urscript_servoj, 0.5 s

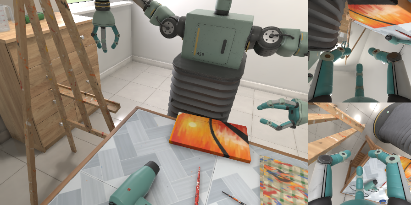R joints 5 121 5 121 -89 100 88, 312 -417 272, 0 0 -100, 0 100 0, 49, tips 0 -33 147, 28 16 146, -28 16 146. L joints 38 96 -73 123 -16 55 2, 303 259 153, 20 -96 -19, 60 27 -75, 50, tips 0 33 147, 28 -16 147, -28 -16 147. Torso joints 270. Camera 1013 120 559, -77 -32 -55, -42 91 5
servoj([0.0837, 2.1133, 0.0889, 2.1040, -1.5475, 1.7377, 1.5364]) # right
rq_move(166) # right
set_thumb([0.000, -0.033, 0.147]) # right
set_index([0.028, 0.016, 0.146]) # right
set_middle([-0.028, 0.016, 0.146]) # right
servoj([0.6713, 1.6820, -1.2716, 2.1411, -0.2707, 0.9674, 0.0413]) # left
rq_move(166) # left
set_thumb([0.000, 0.033, 0.147]) # left
set_index([0.028, -0.016, 0.147]) # left
set_middle([-0.028, -0.016, 0.147]) # left
set_torso([0.270])

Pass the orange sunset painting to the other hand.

servoj([0.0824, 2.1137, 0.0896, 2.1036, -1.5474, 1.7373, 1.5366]) # right
set_thumb([0.000, -0.033, 0.146]) # right
set_index([0.029, 0.016, 0.146]) # right
set_middle([-0.029, 0.016, 0.146]) # right
servoj([0.5329, 1.6698, -1.5755, 2.1436, 0.1414, 1.0195, -0.3245]) # left
rq_move(165) # left
set_index([0.029, -0.016, 0.147]) # left
set_middle([-0.028, -0.017, 0.147]) # left
